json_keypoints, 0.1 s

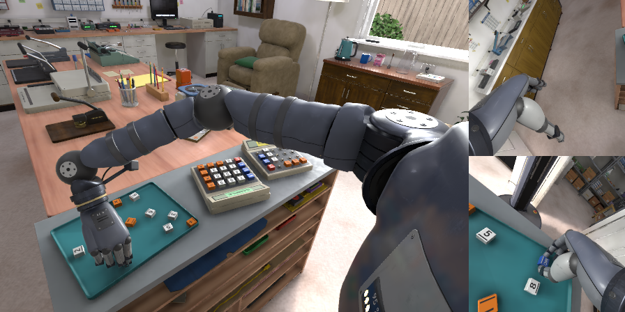R 539 -176 20, 0 0 -100, -80 60 0, 8, tips 15 31 125, 15 63 126, 6 44 75, -10 40 67, -21 39 59. L 503 197 294, 0 0 -100, -100 0 0, 96, tips 15 12 123, 21 -106 124, 4 -106 125, -13 -107 122, -28 -104 102. Base. Camera 255 123 534, 13 -83 -55, -98 -19 6
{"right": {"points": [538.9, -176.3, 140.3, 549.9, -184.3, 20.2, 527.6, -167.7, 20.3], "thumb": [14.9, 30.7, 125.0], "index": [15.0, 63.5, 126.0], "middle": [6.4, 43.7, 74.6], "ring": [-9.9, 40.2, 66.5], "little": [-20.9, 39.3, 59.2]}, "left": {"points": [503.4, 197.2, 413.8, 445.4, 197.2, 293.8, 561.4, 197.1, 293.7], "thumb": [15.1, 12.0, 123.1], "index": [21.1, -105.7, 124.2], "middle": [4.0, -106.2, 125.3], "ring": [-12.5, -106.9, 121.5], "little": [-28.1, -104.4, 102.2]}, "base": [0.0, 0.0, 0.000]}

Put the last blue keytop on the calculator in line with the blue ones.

{"right": {"points": [539.1, -176.2, 141.1, 546.9, -182.0, 21.1, 530.9, -170.0, 21.1], "thumb": [15.9, 39.7, 122.0], "index": [17.0, 54.5, 123.0], "middle": [6.4, 43.7, 71.6], "ring": [-9.9, 40.2, 63.5], "little": [-20.9, 39.3, 57.2]}, "left": {"points": [503.4, 197.1, 413.7, 445.4, 197.1, 293.7, 561.4, 197.0, 293.7]}, "base": [0.1, 0.0, 0.000]}
